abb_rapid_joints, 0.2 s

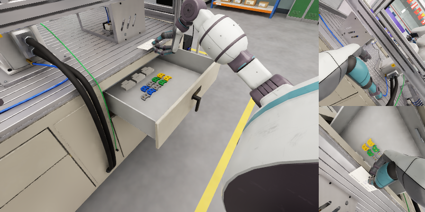R joints 44 60 23 93 72 -85 156, 729 -702 829, 91 27 -31, -30 -9 -95, 0, tips 22 47 153, 30 64 154, 6 64 154. L joints 63 15 -29 143 -3 -84 113, 674 -5 976, 61 -77 -19, -77 -63 9, 119, tips 21 13 152, 30 -130 154, 6 -130 154. Torso joints 245. Camera 237 -66 1193, 42 -57 -71, -81 -59 0
T_ROB_R: MoveAbsJ [43.8,59.8,22.7,92.8,72.2,-85.0,156.3], vmax, fine, tool0;
T_ROB_R: g_MoveTo 0.0;
T_ROB_R: Set_thumb [21.6,47.4,152.6];
T_ROB_R: Set_index [29.9,64.1,154.1];
T_ROB_R: Set_middle [5.8,64.0,154.2];
T_ROB_L: MoveAbsJ [63.1,14.9,-29.1,143.1,-2.8,-84.0,113.0], vmax, fine, tool0;
T_ROB_L: g_MoveTo 119.0;
T_ROB_L: Set_thumb [21.3,13.5,151.9];
T_ROB_L: Set_index [29.9,-129.6,153.6];
T_ROB_L: Set_middle [5.8,-130.1,154.5];
Set_torso [244.5];

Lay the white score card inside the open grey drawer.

T_ROB_R: MoveAbsJ [42.4,61.4,25.1,93.4,74.7,-88.1,154.0], vmax, fine, tool0;
T_ROB_R: Set_thumb [22.4,57.8,149.1];
T_ROB_R: Set_index [29.5,58.2,151.9];
T_ROB_R: Set_middle [6.0,60.2,152.4];
